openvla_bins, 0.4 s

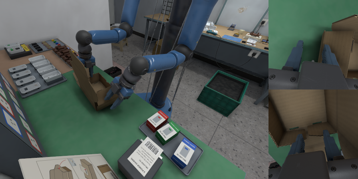R -291 -84 754, -17 78 60, -77 28 -58, 44. L -111 60 579, -58 68 44, -59 -73 35, 45. Base. Camera 542, 6 -74 -67

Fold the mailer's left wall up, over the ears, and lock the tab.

128 128 128 128 128 128 121 103 101 146 91 146 104 163 128 128 128
